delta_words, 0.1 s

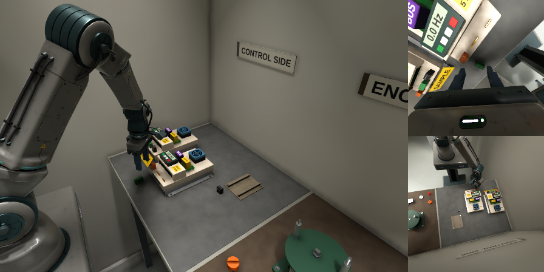R -244 576 743, -7 100 2, -24 0 -97, 50. Camera 670, -1 53 85, 100 2 0

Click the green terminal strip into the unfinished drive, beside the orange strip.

R left 8 down 5 near 4 tipaway 2 cw 9 tipleft 5
